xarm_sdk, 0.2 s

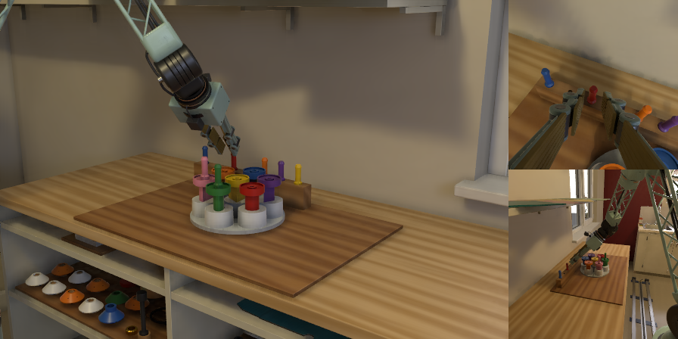R 647 -401 1030, 69 19 -70, 26 -96 0, 32. Base. Camera -573 -1493 1423, 75 61 -27, 63 -78 0
arm.set_servo_cartesian([647.4, -401.0, 1030.3, -179.6, -45.7, 15.1])
arm.set_gripper_position(153)
base.move(0.0, 0.0, 0.0)

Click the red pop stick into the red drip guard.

arm.set_servo_cartesian([654.2, -398.4, 1018.8, -180.1, -46.1, 15.1])
base.move(0.1, 0.0, 0.0)
